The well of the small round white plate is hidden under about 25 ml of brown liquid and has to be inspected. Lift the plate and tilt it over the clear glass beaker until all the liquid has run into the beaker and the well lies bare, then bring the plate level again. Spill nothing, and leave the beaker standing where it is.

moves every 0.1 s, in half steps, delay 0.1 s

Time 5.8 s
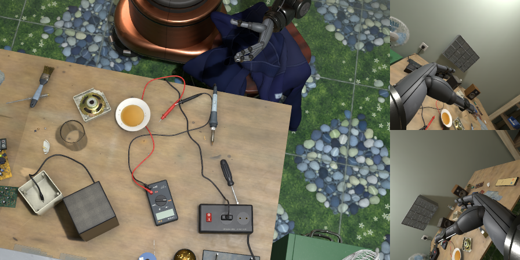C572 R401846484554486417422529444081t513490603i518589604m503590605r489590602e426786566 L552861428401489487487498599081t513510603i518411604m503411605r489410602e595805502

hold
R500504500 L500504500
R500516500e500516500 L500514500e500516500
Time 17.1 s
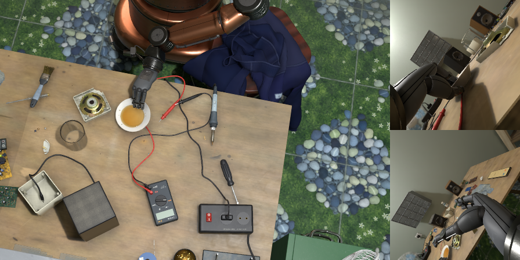C572 R401874484554486417422529444081t513490603i518589604m503590605r489590602e426813566 L483942410484575436533565568000t513469604i514457606m504456605r490454603e567892474

L501500502499500503500
L503498503494500507500t504471486i502519491m500510495r501506498
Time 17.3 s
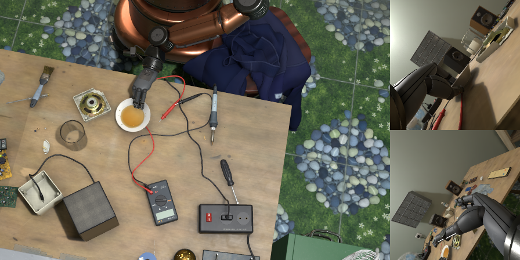C572 R401874484554486417422529444081t513490603i518589604m503590605r489590602e426813566 L483942410484575436533565568000t513469604i514457606m504456606r490454603e567892474

L503496503490500506500t505467481i502522488m500511493r501506497
L501494502487500505500t505467481i501523488m500511494
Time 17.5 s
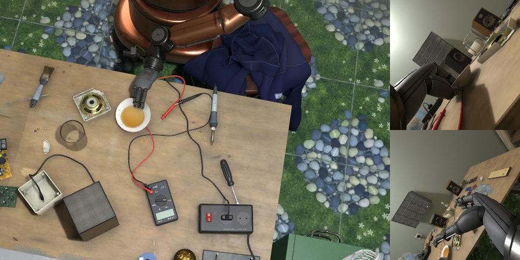C572 R401874484554486417422529444081t513490603i518589604m503590605r489590602e426813566 L483941410482572433531568566000t514468604i516457606m504456605r490454603e568893475

L499492503483502507500m500511494
L501490504481502507500t503467481e507528506
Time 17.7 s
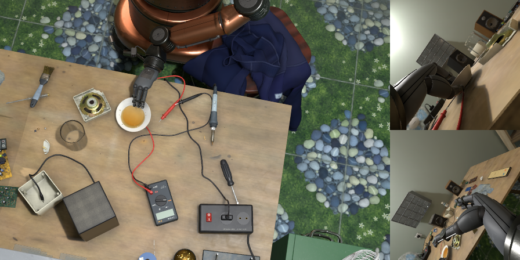C572 R401874484554486417422529444081t513490603i518589604m503590605r489590602e426813566 L483941410480568430530572562000t515468604i517457606m504457605r490455602e568894475

L501488504481502505500e504524505
L501488502484502502500
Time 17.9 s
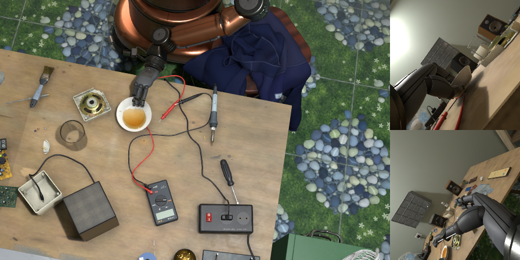C572 R401874484554486417422529444081t513490603i518589604m503590605r489590602e426814566 L483940410478563425529577557000t516467604i517456606m506457605r490457601e569897476

L500486500486502503500
L500486500489502504500
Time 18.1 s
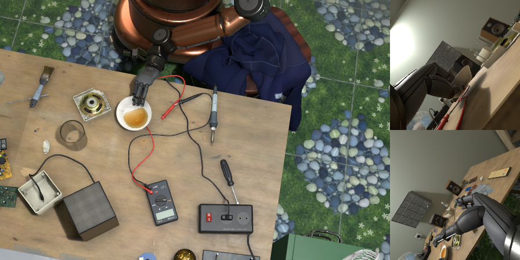C572 R401874484554486417422529444081t513490603i518589604m503590605r489590602e426814566 L483938410477558422529581552000t516467604i517456606m506457605r490457601e569898476

L501484502489500504500
L501482502489500504500
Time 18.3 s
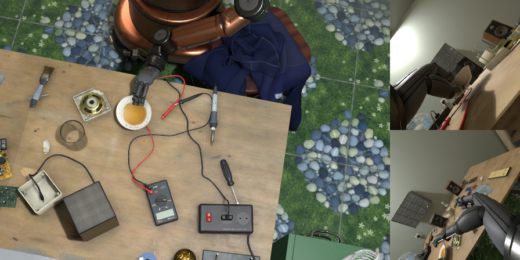C572 R401874484554486417422529444081t513490603i518589604m503590605r489590602e426814566 L483937410476555420528583548000t516467604i517456606m506457605r490457601e569899476

L499478503488502503500
L501476502486502501500
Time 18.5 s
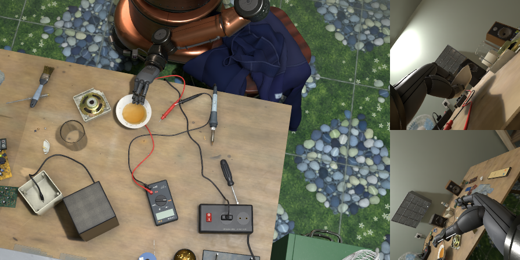C572 R401874484554486417422529444081t513490603i518589604m503590605r489590602e426814566 L483934410475550417527586544000t516467604i517456606m506457605r490457601e569899476

L501474502487502501500
L501476502491500499500
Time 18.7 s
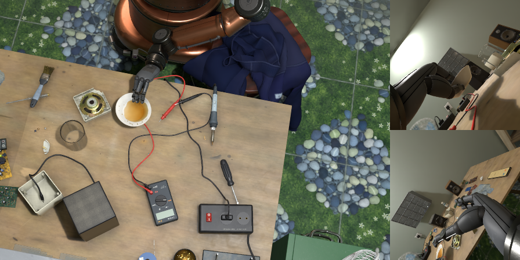C572 R401874484554486417422529444081t513490603i518589604m503590605r489590602e426814566 L483932410474546415526588540000t516467604i517456606m506457605r490457601e569899476

L501478502494500500500
L500482500496500500500
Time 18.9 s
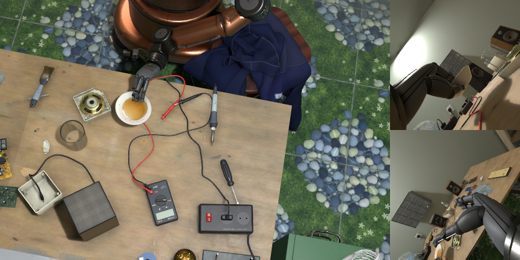C572 R401874484554486417422529444081t513490603i518589604m503590605r489590602e426814566 L483929411474544414527589538000t516467604i517456606m506457605r490457601e569898476

L500490500
hold
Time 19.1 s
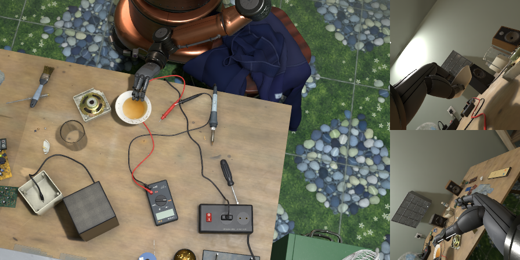C572 R401874484554486417422529444081t513490603i518589604m503590605r489590602e426814566 L483928410474543413527589536000t516467604i517456606m506457605r490457601e569897476

hold
L500498500
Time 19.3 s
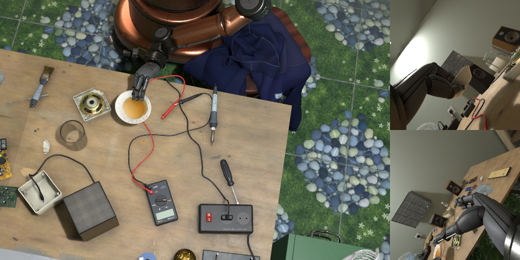C572 R401874484554486417422529444081t513490603i518589604m503590605r489590602e426814566 L483928410474543414527589536000t516467604i517456606m506457605r490457601e569896475

hold
hold
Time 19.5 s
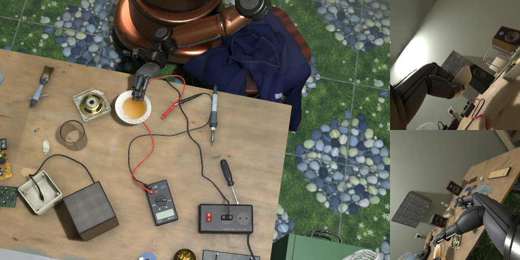C572 R401874484554486417422529444081t513490603i518589604m503590605r489590602e426814566 L483928410474543414527589537000t516467604i517456606m506457605r490457601e569896475

hold
hold
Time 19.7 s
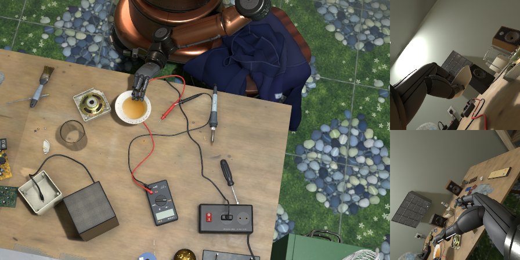C572 R401874484554486417422529444081t513490603i518589604m503590605r489590602e426814566 L483928410474543414527589537000t516467604i517456606m506457605r490457601e569896475

hold
hold
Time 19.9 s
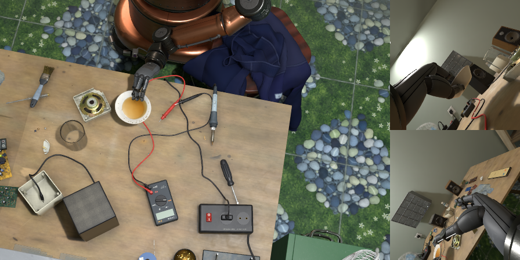C572 R401874484554486417422529444081t513490603i518589604m503590605r489590602e426814566 L483928410474543414527589537000t516467604i517456606m506457605r490457601e569896475

hold
hold
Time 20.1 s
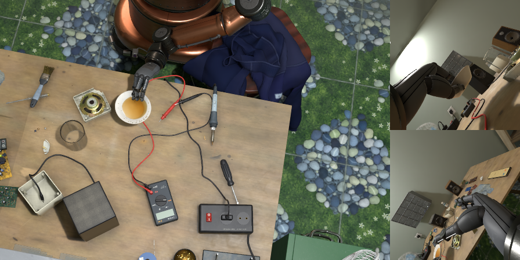C572 R401874484554486417422529444081t513490603i518589604m503590605r489590602e426814566 L483928410474543414527589537000t516467604i517456606m506457605r490457601e569896475

hold
hold
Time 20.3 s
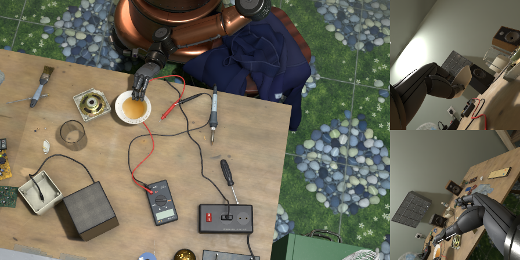C572 R401874484554486417422529444081t513490603i518589604m503590605r489590602e426814566 L483928410474543414527589537000t516467604i517456606m506457605r490457601e569896475

hold
hold
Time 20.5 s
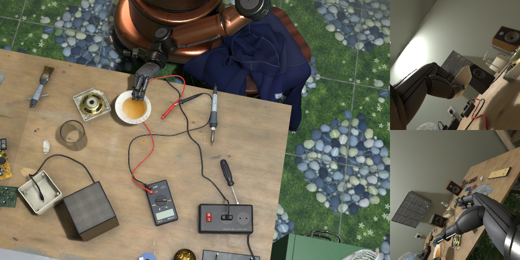C572 R401874484554486417422529444081t513490603i518589604m503590605r489590602e426814566 L483928410474543414527589537000t516467604i517456606m506457605r490457601e569896475

hold
hold
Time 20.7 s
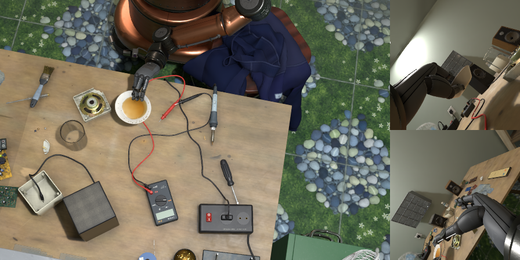C572 R401874484554486417422529444081t513490603i518589604m503590605r489590602e426814566 L483928410474543414527589537000t516467604i517456606m506457605r490457601e569896475

hold
hold
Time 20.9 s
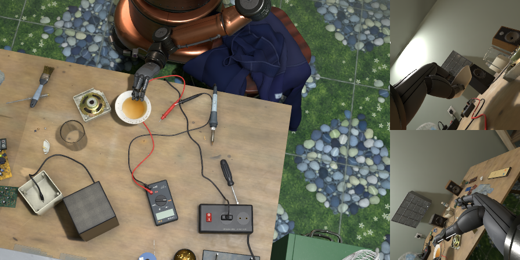C572 R401874484554486417422529444081t513490603i518589604m503590605r489590602e426814566 L483928410474543414527589537000t516467604i517456606m506457605r490457601e569896475

hold
hold
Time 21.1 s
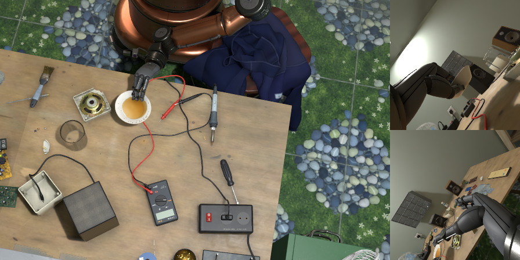C572 R401874484554486417422529444081t513490603i518589604m503590605r489590602e426814566 L483928410474543414527589537000t516467604i517456606m506457605r490457601e569896475

hold
hold
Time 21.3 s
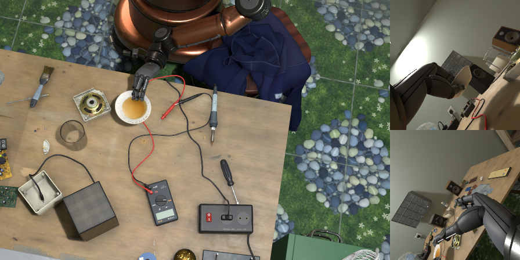C572 R401874484554486417422529444081t513490603i518589604m503590605r489590602e426814566 L483928410474543414527589537000t516467604i517456606m506457605r490457601e569896475

hold
hold
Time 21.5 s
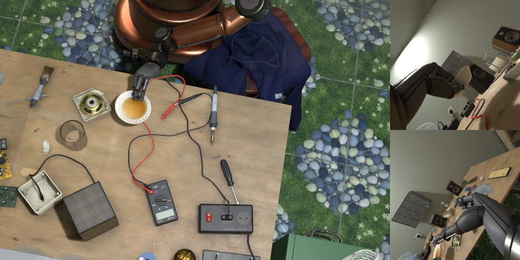C572 R401874484554486417422529444081t513490603i518589604m503590605r489590602e426814566 L483928410474543414527589537000t516467604i517456606m506457605r490457601e569896475

hold
hold
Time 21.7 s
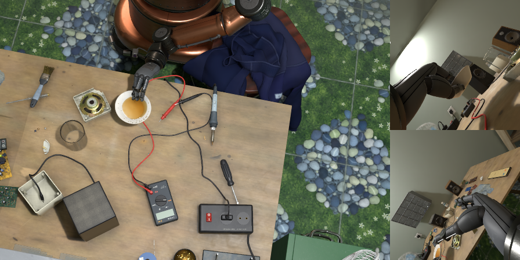C572 R401874484554486417422529444081t513490603i518589604m503590605r489590602e426814566 L483928410474543414527589537000t516467604i517456606m506457605r490457601e569896475

hold
hold
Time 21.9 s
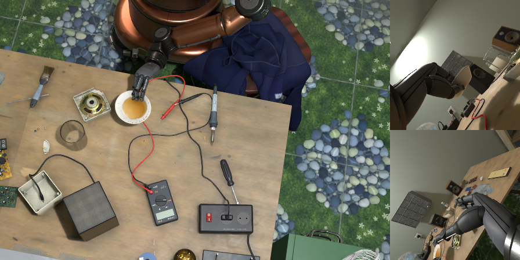C572 R401874484554486417422529444081t513490603i518589604m503590605r489590602e426814566 L483928410474543414527589537000t516467604i517456606m506457605r490457601e569896475

hold
hold
